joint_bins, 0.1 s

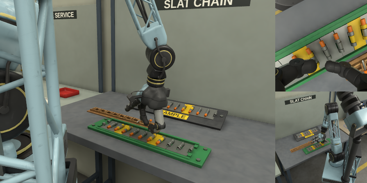R joints 52 19 -12 133 32 29 -108, 324 -389 61, 19 5 -98, 94 29 20, 14, tips 0 -20 157, 30 125 157, 0 17 160, -30 125 157. Torso joints 504. Camera -375 -205 394, 95 -19 -26, -19 -98 2

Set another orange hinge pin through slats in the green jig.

117 127 122 130 131 121 156 24 128 128 128 128 128 128 128 128 128 128 128 128 128
